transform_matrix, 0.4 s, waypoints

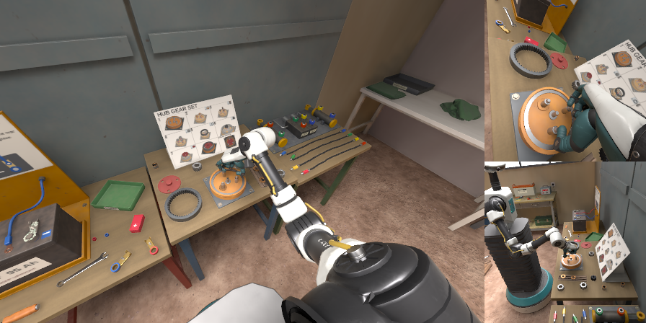R 526 -288 84, 0 0 -100, 74 68 0, 26, tips 16 18 106, 16 75 108, 6 43 74, -10 41 65, -21 39 59. Base. Camera 94 -48 662, 58 -39 -72, -53 -85 3
matrix: -0.675 0.737 -0.003 0.526 0.737 0.675 0.005 -0.288 0.005 0.001 -1.000 0.084; gripper: 0.026; thumb: 0.016 0.018 0.106; index: 0.016 0.075 0.108; middle: 0.006 0.043 0.074; ring: -0.010 0.041 0.065; little: -0.021 0.039 0.059
base: 0.000 0.000 0.000

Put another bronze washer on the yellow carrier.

matrix: -0.280 0.960 0.001 0.533 0.960 0.280 0.008 -0.360 0.008 0.003 -1.000 0.082; index: 0.017 0.076 0.108; middle: 0.006 0.044 0.074; ring: -0.010 0.040 0.065
